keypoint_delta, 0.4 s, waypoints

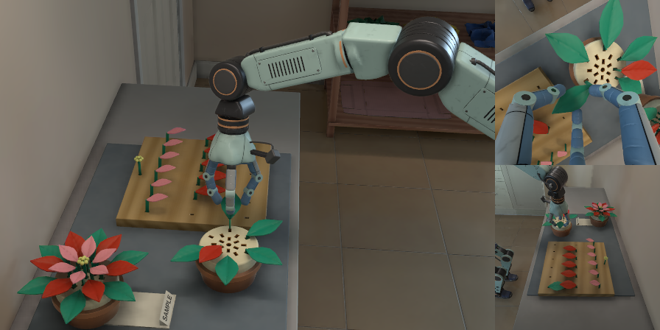R -14 840 1038, -1 97 -25, -88 -13 -46, 43, tips 0 -30 147, 25 14 146, -27 15 147. Base. Camera 976, 1 59 81, 100 -2 0

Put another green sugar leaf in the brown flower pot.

R500508501495500497505500499t500501499i501500500m501498499 B499500500
